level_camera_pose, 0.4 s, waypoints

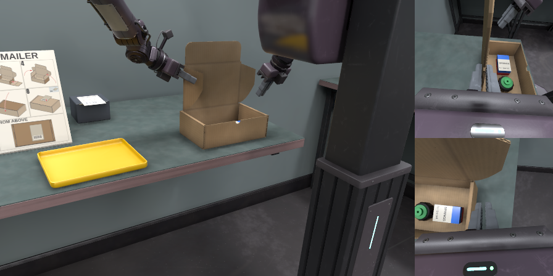R 205 312 1235, -34 86 38, 75 1 67, 6. L -42 261 1165, 75 50 43, 50 0 -87, 7. Base. Camera 447, 2 37 93, 100 -4 0
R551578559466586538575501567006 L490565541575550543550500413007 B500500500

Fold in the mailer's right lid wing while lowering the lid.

R553569578442574533549500587000 L490565541575550544550500414000
